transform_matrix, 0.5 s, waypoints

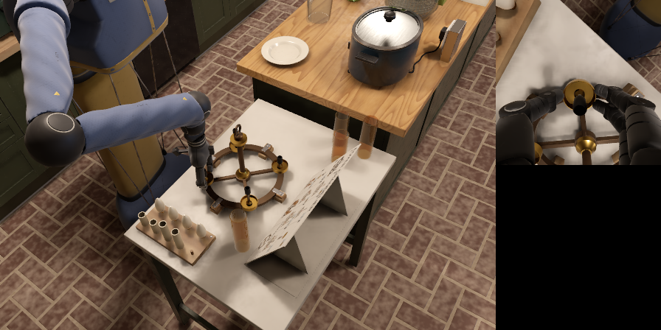R 527 -256 55, 0 -1 -100, -45 89 0, 52, tips 0 -37 176, 15 37 178, -15 37 178. Base. Camera 1180 -999 1255, -34 54 -77, 88 46 -7
matrix: -0.891 -0.453 -0.002 0.527 -0.453 0.891 -0.006 -0.256 0.005 -0.004 -1.000 0.055; gripper: 0.052; thumb: 0.000 -0.037 0.176; index: 0.015 0.037 0.178; middle: -0.015 0.037 0.178
base: 0.000 0.000 0.000

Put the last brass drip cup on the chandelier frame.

matrix: -0.891 -0.454 -0.001 0.528 -0.454 0.891 -0.004 -0.256 0.002 -0.003 -1.000 0.060; gripper: 0.058; thumb: 0.000 -0.041 0.176; index: 0.015 0.040 0.178; middle: -0.015 0.040 0.178
